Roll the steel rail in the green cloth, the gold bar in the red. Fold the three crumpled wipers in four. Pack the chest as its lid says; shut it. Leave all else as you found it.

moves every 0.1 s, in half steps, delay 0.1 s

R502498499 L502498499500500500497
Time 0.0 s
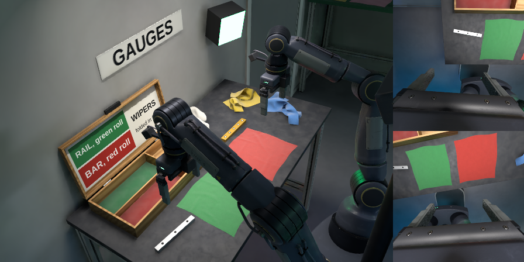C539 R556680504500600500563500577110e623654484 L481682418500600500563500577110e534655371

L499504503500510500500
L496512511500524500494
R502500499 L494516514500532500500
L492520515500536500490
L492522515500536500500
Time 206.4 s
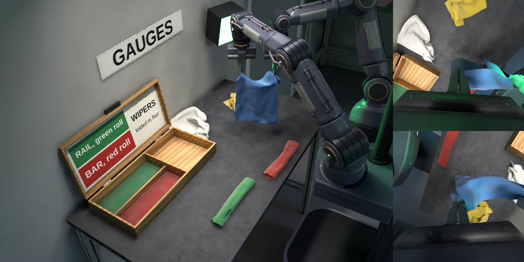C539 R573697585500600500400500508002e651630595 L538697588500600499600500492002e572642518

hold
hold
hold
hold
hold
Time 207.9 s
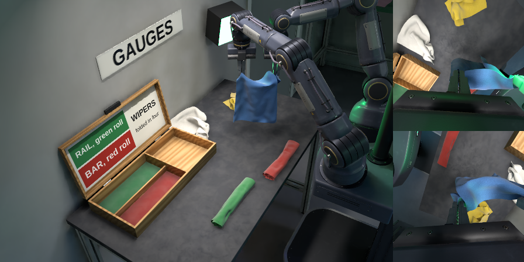C539 R573697585500600500400500508002e651630594 L538697588500600499600500492002e572642518

hold
hold
hold
hold
hold
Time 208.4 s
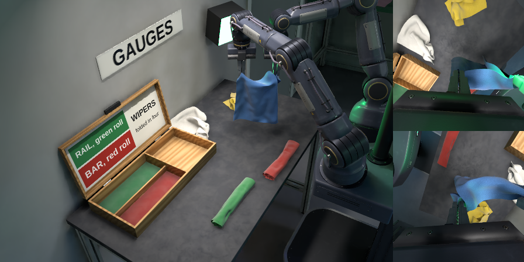C539 R573697585500600500400500508002e651630594 L538697588500600499600500492002e572642518

hold
hold
hold
hold
hold
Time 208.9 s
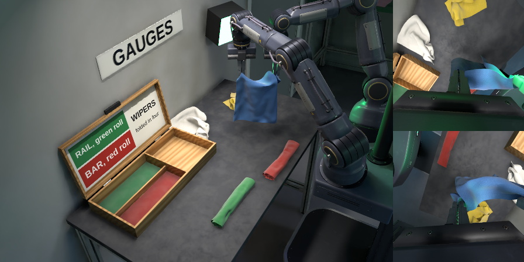C539 R573697585500600500400500508002e651630594 L538697588500600499600500492002e572642518

hold
hold
hold
hold
hold
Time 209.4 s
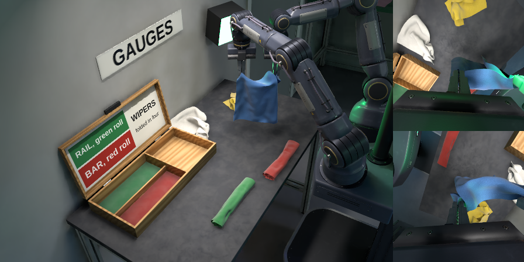C539 R573697585500600500400500508002e651630594 L538697588500600499600500492002e572642518

hold
hold
R505498497 L497500499
R508498498 L495500498
R511500499 L492498497
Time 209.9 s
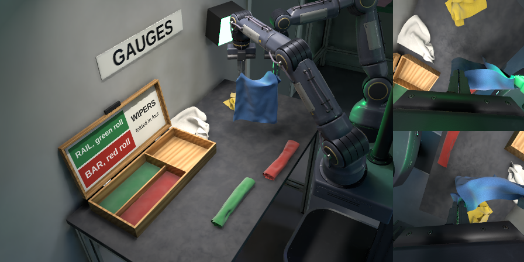C539 R574697585500600500400500508002e651630594 L537697588500600499600500492002e572642518

R512500496 L490498498
R512498496 L491500500
R510498497 L493500499
hold
hold
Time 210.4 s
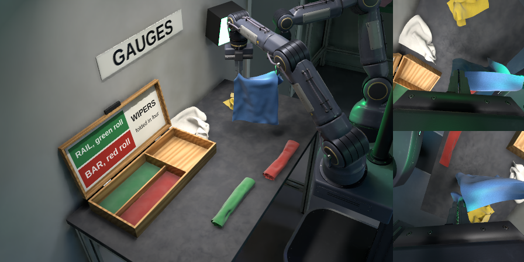C539 R576697585500600500400500508002e653629594 L535697588500600499600500493002e571644519

hold
hold
hold
L502496499
hold
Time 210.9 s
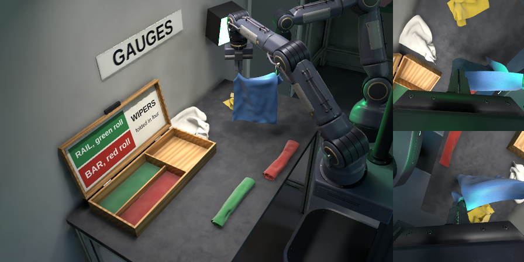C539 R576697585500600500400500508002e654629594 L535697588500600499600500492002e571644519

hold
L504500498
hold
hold
L501498497
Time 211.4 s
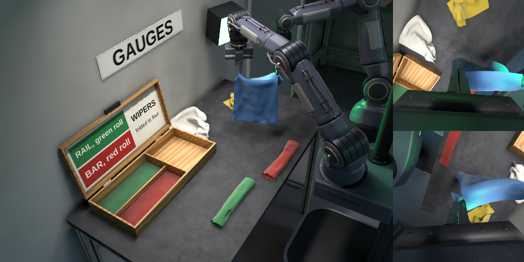C539 R576697585500600500400500508002e654629594 L535697588500600499600500492002e571644519

hold
hold
hold
hold
hold
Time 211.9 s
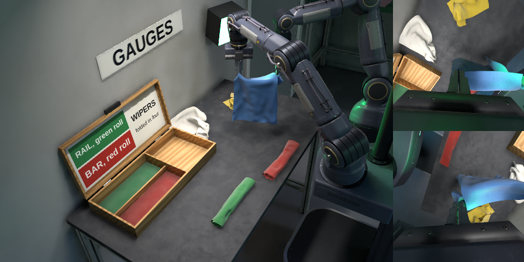C539 R576697585500600500400500508002e654629594 L535697588500600499600500492002e571644519

hold
hold
hold
hold
hold
hold
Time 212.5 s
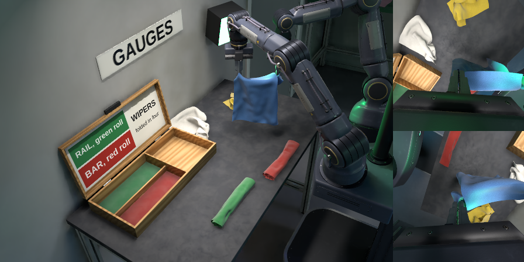C539 R576697585500600500400500508002e654629594 L535697588500600499600500492002e571644519

hold
hold
hold
hold
hold
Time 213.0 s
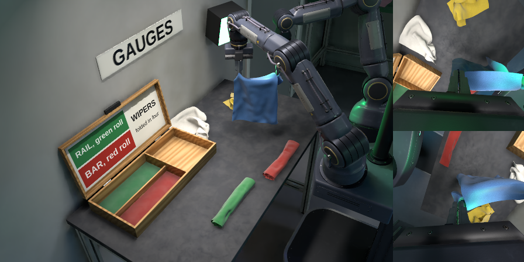C539 R576697585500600500400500508002e654629594 L535697588500600499600500492002e571644519

hold
R505498497 L497498499
R508498498 L495498498
R510498497 L492500497
R512500496 L492500497
R512500496 L493498499
R508498498 L495498498
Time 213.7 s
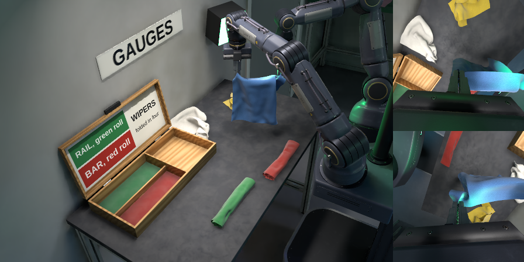C539 R578697585500600500400500508002e655628594 L533697588500600499600500492002e570645520

R505498497
hold
hold
hold
hold
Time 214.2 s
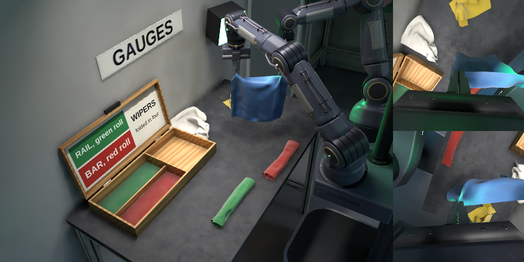C539 R579697584500600500400500508002e656628593 L532697588500600499600500492002e570645520

hold
hold
hold
hold
hold
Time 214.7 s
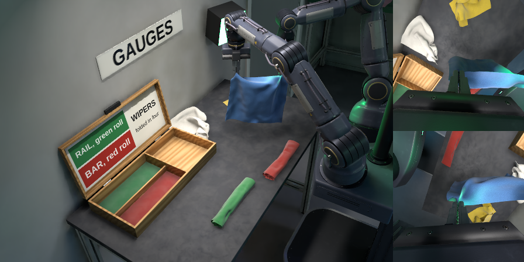C539 R579697584500600500400500508002e656628593 L532697588500600499600500492002e570645520

hold
hold
hold
hold
hold
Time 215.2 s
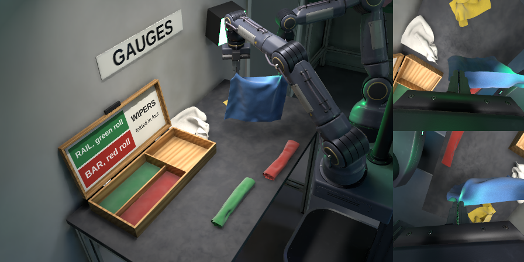C539 R579697584500600500400500508002e656628593 L532697588500600499600500492002e570645520

hold
hold
hold
hold
hold
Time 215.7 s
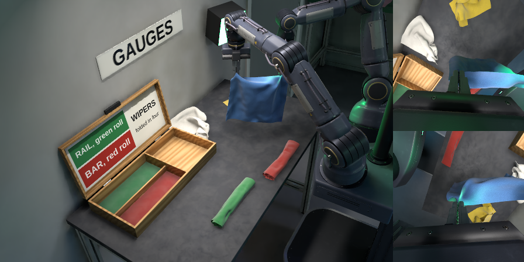C539 R579697584500600500400500508002e656628593 L532697588500600499600500492002e570645520

hold
hold
hold
hold
hold
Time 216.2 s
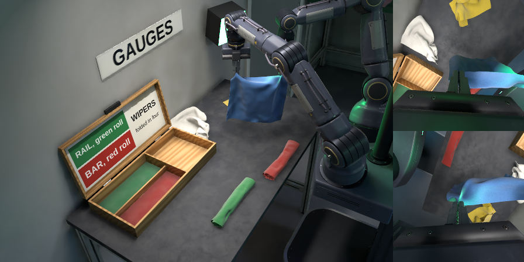C539 R579697584500600500400500508002e656628593 L532697588500600499600500492002e570645520

hold
hold
hold
hold
hold
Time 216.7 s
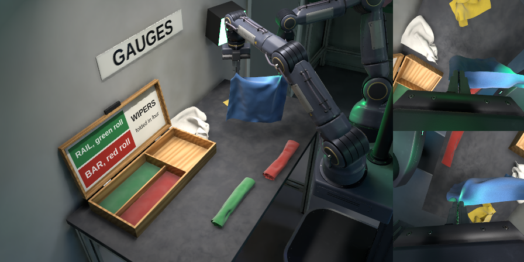C539 R579697584500600500400500508002e656628593 L532697588500600499600500492002e570645520

hold
hold
R506500521504500500500 L506500521504500500500
R512502546511500499500 L511504544511500499500
R514506555513500498500 L516508555513500500500
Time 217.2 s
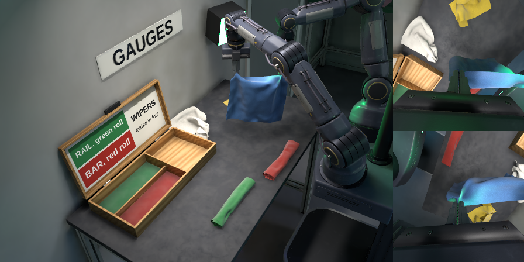C539 R579697585500600501400500508002e657628594 L532697589500600500600500493002e570646521

R515510553513500500500 L516510555515500499500
R514512551515500499500 L516512550515502499500
R513514549515500499500 L515514548515502499500
R513518543515500499500 L513516545515500499500
R511520535515500499500 L512520537515500499500
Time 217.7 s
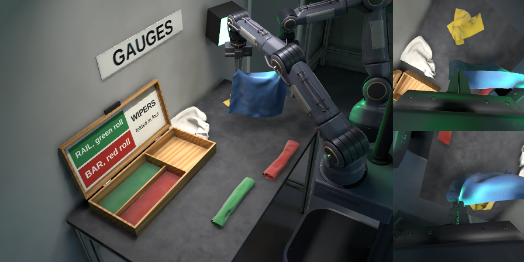C539 R583700601501599514400500508002e659628594 L536700605501599513600500492002e570651527

R508520525515498499500 L510522524515500499500
R505522515515498499500 L504522513515500499500
R503528501515500499500 L503526501515500499500
R502534490515500499500 L502534490515500499500
R500540482513500500500 L499540480513500500500
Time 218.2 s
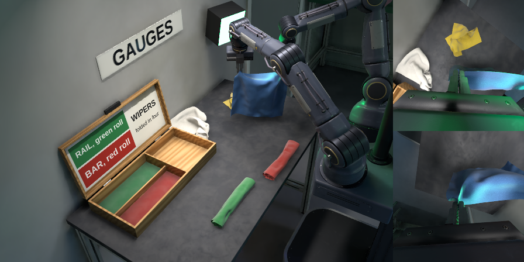C539 R585707607502596527400500508002e659628594 L538707611502596526600500492002e569649524

R499542476509500500500 L499542476511500499500
R498540474506500499500 L499540471
R499536471 L498534470
R499532467 L498530465
R499528462 L499528462
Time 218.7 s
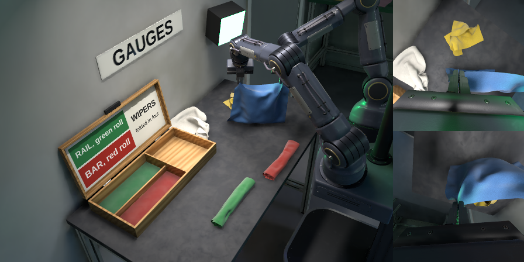C539 R584718601503594535400500508002e652629594 L538718605503594534600500493002e566644515

R497528459e473510504 L499526458
R498528456 L498526456e497488477
R498526456 L497526454e497488477
R497524454 L498526456
R498526456 L498526456
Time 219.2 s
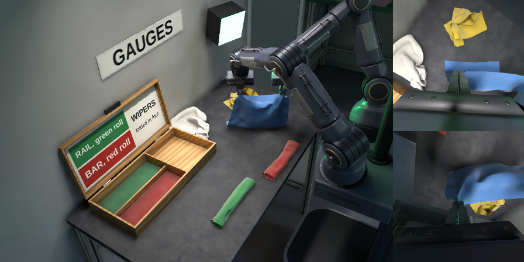C539 R583725592503594535400500508002e645631594 L537725596503594534600500493002e565641508

R499526458 L499526458
R498526461498500501500 L498524461
R498528461 L498526461
R498528461497500499500 L498526461498500501500
R499528458496500500500 L499528458496500500500
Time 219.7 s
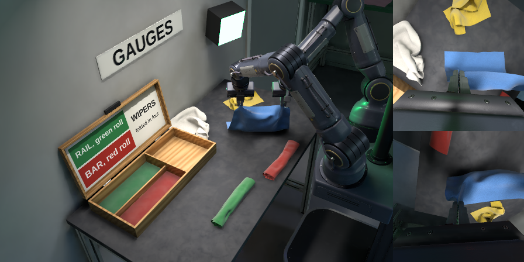C539 R582733580503594534400500508002e637633591 L536733584503594534600500493002e563639502

R500528460 L500528460496502500500
R500528460496498502500 L497528459496500500500
R498526461494498501500 L498526461496500500500
R499526462494500501500 L499524462494500501500
R498524465494500501500 L500524464
